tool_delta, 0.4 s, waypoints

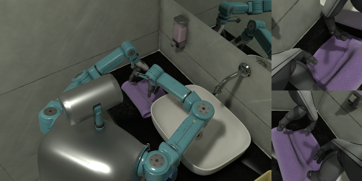R 37 1127 980, -26 95 -14, 49 26 83, 32, tips 15 23 124, 21 70 125, 4 70 126. L -30 1145 1099, -28 95 -16, -87 -32 -39, 88, tips 15 6 124, 21 -97 125, 4 -96 125. Base. Camera 1235, -3 75 66, 100 4 0

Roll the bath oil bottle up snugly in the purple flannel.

R488476430488490473499t500500500i500500500m500500500 L517516489518499498498t500497501i500500500m500500500 B500500500
